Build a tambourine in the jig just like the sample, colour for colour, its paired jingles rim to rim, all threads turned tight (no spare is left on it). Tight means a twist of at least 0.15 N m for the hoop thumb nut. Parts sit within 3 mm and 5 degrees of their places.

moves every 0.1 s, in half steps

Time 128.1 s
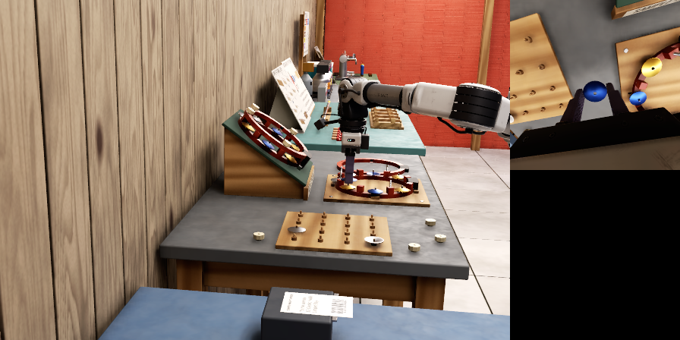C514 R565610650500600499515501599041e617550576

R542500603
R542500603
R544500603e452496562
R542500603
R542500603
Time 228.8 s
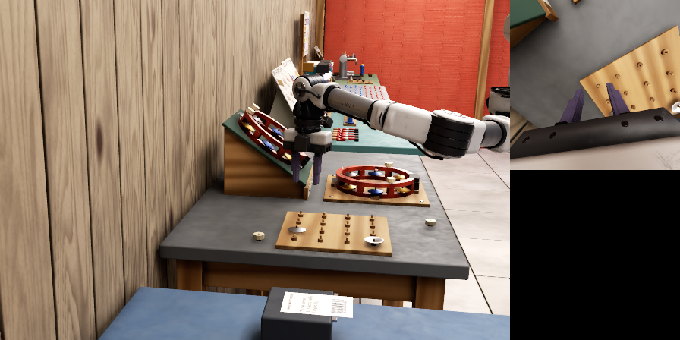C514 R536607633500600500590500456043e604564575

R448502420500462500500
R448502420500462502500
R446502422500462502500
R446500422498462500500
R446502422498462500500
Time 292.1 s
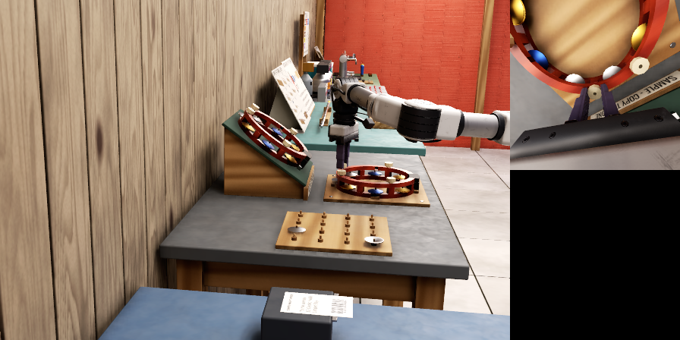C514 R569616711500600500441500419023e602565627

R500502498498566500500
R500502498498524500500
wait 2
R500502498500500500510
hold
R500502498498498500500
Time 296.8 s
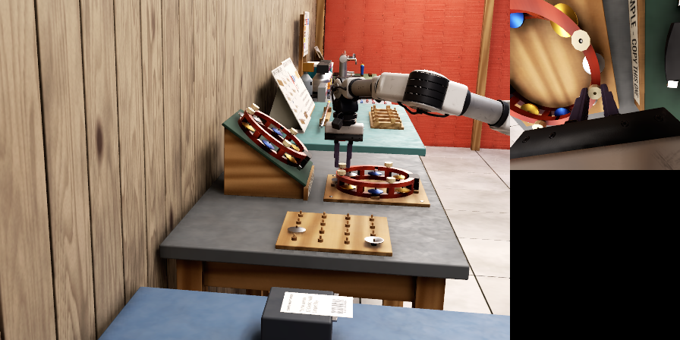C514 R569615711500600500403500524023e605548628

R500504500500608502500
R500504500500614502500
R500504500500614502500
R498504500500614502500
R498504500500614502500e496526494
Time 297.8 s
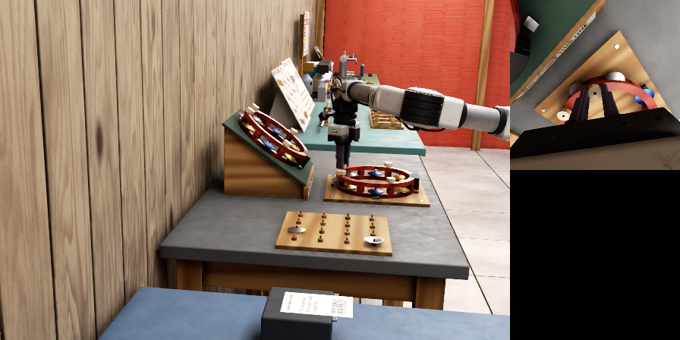C514 R569615711501600500567500574023e602558627

R498504502500614504500
R498504502500614504500
R500504500500614502500
R500504500500614502500
R500504500500614502500
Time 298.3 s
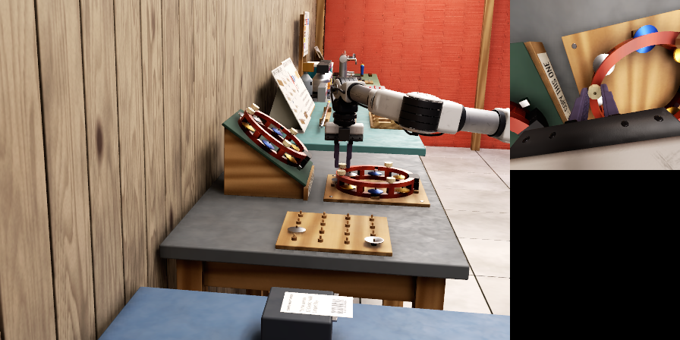C514 R569616711500600500598500478023e602561627

R500504502500614502500
R500504502500614502500
R500504500500614502500
R500504500500614502500
R500504500500614502500
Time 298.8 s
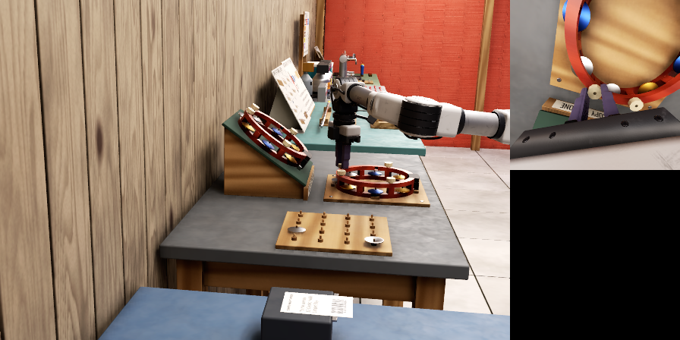C514 R569616711500600500530500405023e602563627

R500504500500614502500e498516500
R500504500500612502500
R500504500500612502500
R500504500500606502500
R500504500498568502500
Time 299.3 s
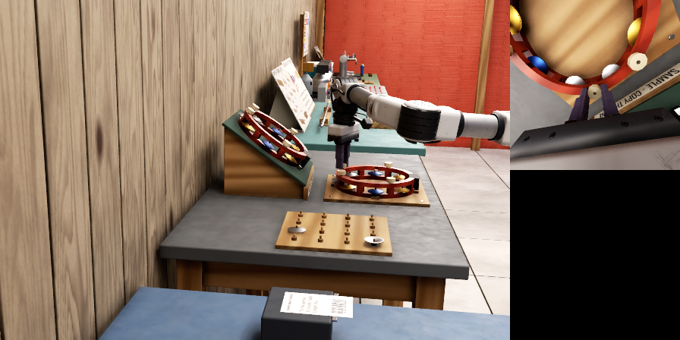C514 R569616711500600500434501425023e601566627

R500504498498526502500
hold
hold
R500504498500500500510
hold
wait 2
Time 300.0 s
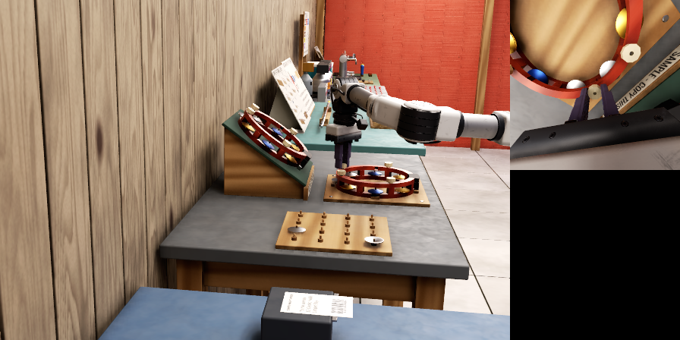C514 R569616711500600500426500433023e601566627

hold
hold
R500498502500492500500
R500498502500454500500
R500500500500412500500
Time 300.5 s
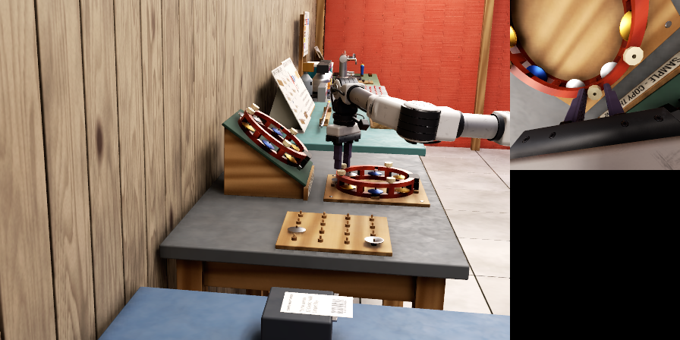C514 R569616711500600500436500423033e601566627

R500500500500392500500
R500500500500388500500
R500500500502386500500e500498500
R500500500502386498500
R500500500502388498500
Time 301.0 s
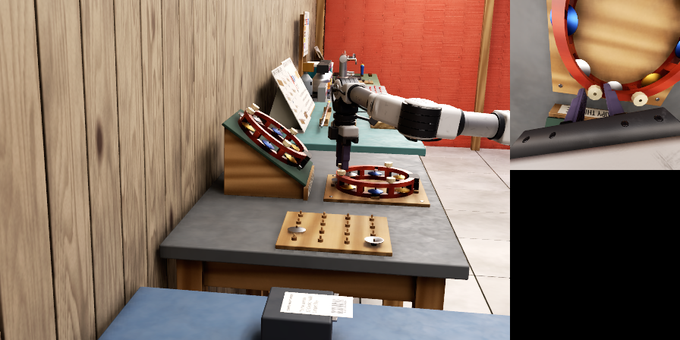C514 R569616711500600500534500406033e602564627

R500500500500388500500
R500500500500388500500
R500498500502388498500
R500500500502388498500
R500500500500386500500
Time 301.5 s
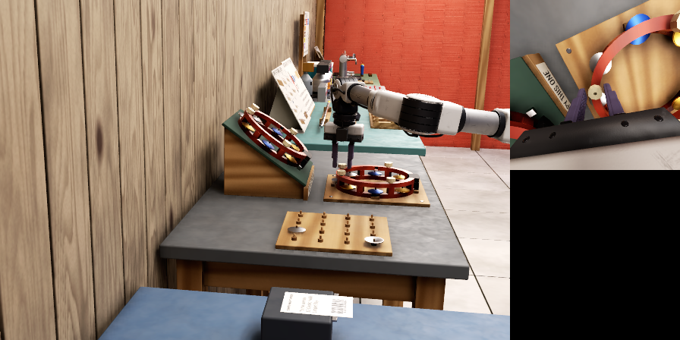C514 R569616711500600500598500481033e602561627

R502500500500386500500
R502500500502388500500e500496500
R500500500502388498500
R500500500500388498500
R500500500500388500500
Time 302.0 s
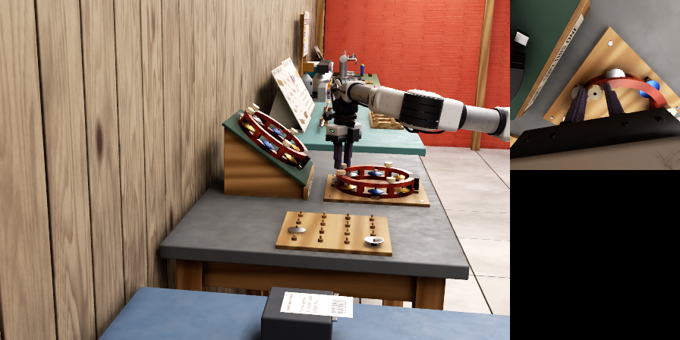C514 R569616711500600500565500576033e602558627

R500500500500388500500
R500498500502388500500
R500500502502388500500
R500500500500386498500
R500500500500386498500
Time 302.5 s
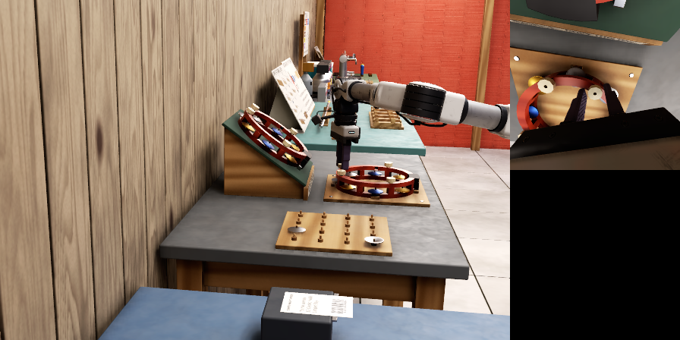C514 R569616711500600500477500597033e603554627

R500500500500388500500
R500500500500388500500
R500498500502388500500
R500500500502396500500e502488504
R500500500500434498500
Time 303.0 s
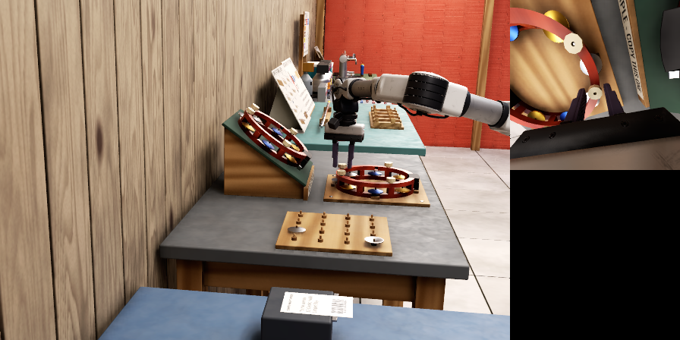C514 R569616711499600500402499521033e604549628

R500500500500476498500
R500500500500496500500
R500500500500500500468
hold
hold
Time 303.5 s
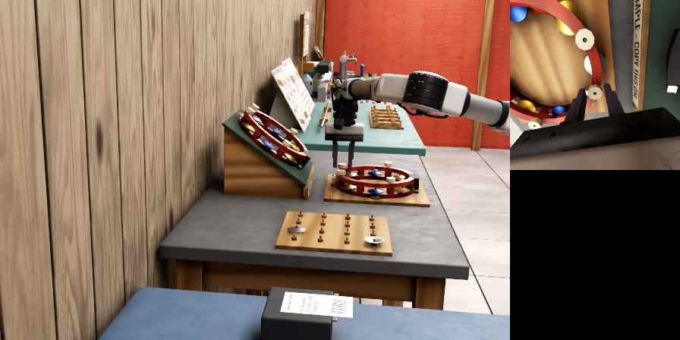C514 R569616711500600500400500510033e604549628

hold
hold
hold
R500500500500508500500
R500500500500546502500
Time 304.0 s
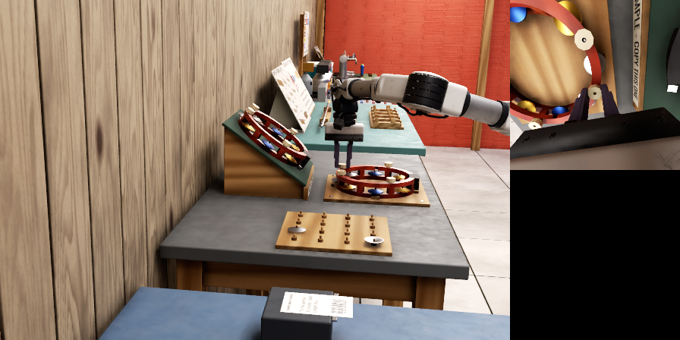C514 R569616711500600500401500512023e604549628

R500502500500588502500
R500502500500608502500
R500502500500612502500
R498502500500612502500
R498502500500612500500
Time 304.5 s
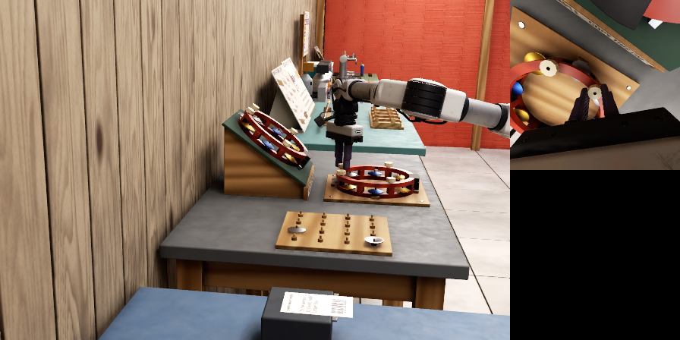C514 R569616711500600500442500582023e603553627

R498502500500614500500
R500502500500614502500
R500502500500612502500
R500502500500612502500
R500502500498612502500
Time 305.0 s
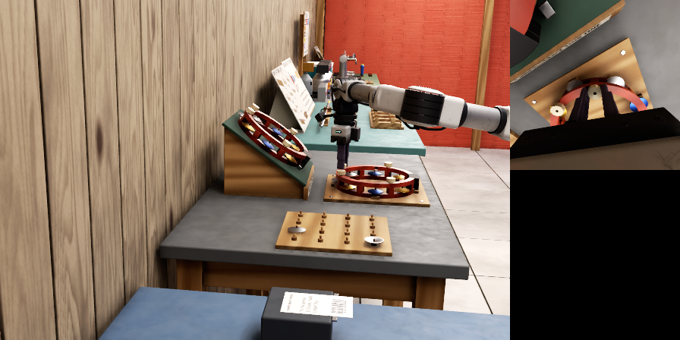C514 R569616711500600500551500586023e603557627

R500502500498614502500
R500502502498614502500
R500502502500612502500
R500502500500612502500e496518502
R500502500500612502500
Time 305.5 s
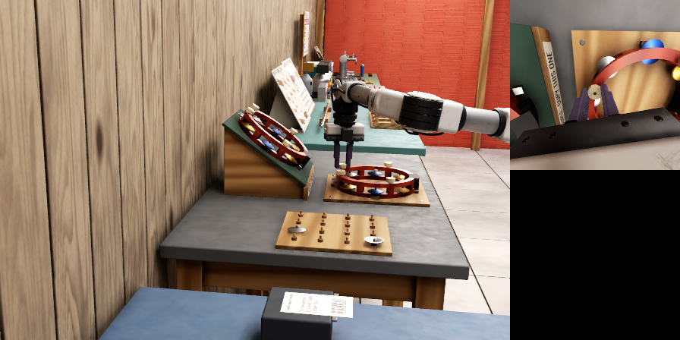C514 R569616711500600500600500499023e602561627

R500502500498614502500
R500502500498614502500
R500502500500612502500
R500502500500612500500
R500502500500612500500
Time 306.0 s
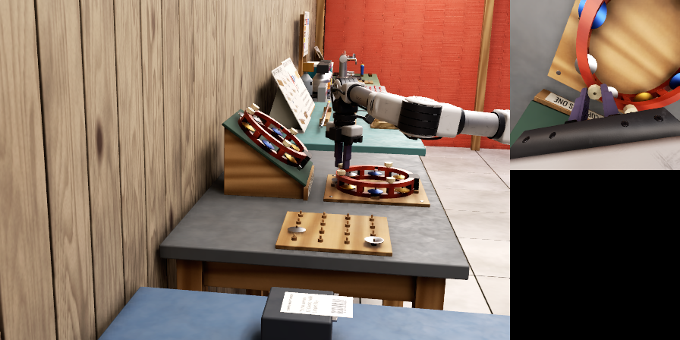C514 R569616711500600500549500413023e602563627

R500502500500614502500
R500502500500614502500
R502502500498612502500
R502502500498612502500
R500502498498606500500
